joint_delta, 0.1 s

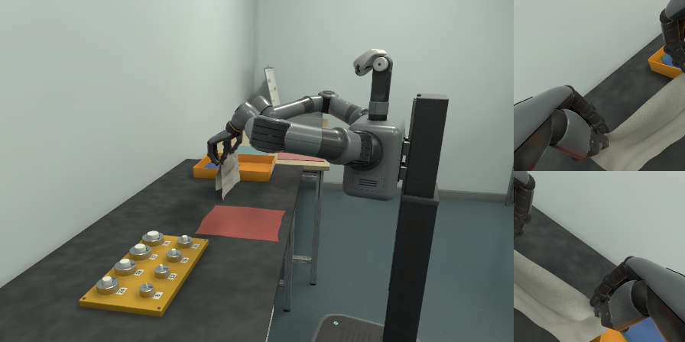R joints 93 63 -83 111 68 -58 66, 629 -56 154, 3 8 -100, 97 23 4, 0, tips 15 48 119, 24 53 123, 6 58 125, -13 52 121. L joints 87 72 -78 123 61 -72 85, 596 117 156, 6 -7 -100, -99 -10 -5, 0, tips 17 -41 123, 24 -55 124, 6 -52 125, -13 -47 121. Torso joints 565. Base. Camera -72 1352 523, 37 -89 -28, -92 -39 2

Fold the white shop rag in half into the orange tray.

R500500500499501500500500t504513494i499491496m500492496r500500500 Lt503476489i499513494m500508496r500500500 B500500500
